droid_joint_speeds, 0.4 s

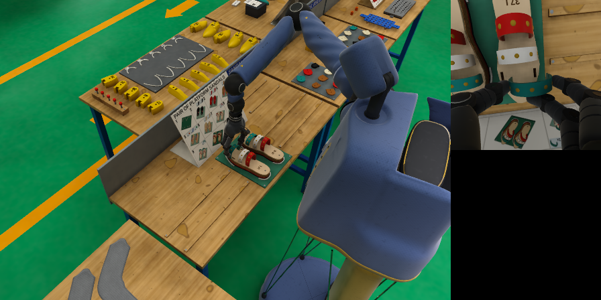R joints 97 46 -116 123 -66 -6 94, 592 -215 95, -2 6 -100, 33 94 5, 46, tips 0 -37 176, 15 51 179, -15 12 171. Torso joints 773. Base. Camera 52 930 1484, 30 -59 -74, -89 -46 0

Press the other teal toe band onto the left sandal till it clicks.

[-0.04, 0.10, -0.03, 0.04, 0.01, -0.06, -0.07, 0.80, 0.000, 0.000, 0.000, 0.000, 0.000, 0.000, 0.000, 0.000, 0.000, 0.000, 0.000, 0.000, 0.000]
